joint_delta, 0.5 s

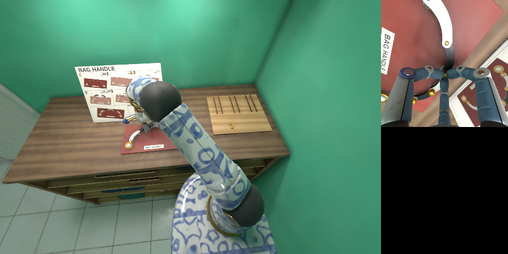R joints -44 49 -13 81 13 51 28, 505 325 27, 0 1 -100, 100 0 0, 8, tips 0 -11 132, 10 7 132, -11 6 132. Torso joints 518. Base. Head -6 56. Camera 10 143 711, 56 -6 -82, -10 -99 0

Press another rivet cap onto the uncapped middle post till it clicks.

R500482498503496516501505t500498500i502501500m499500500 B500500500
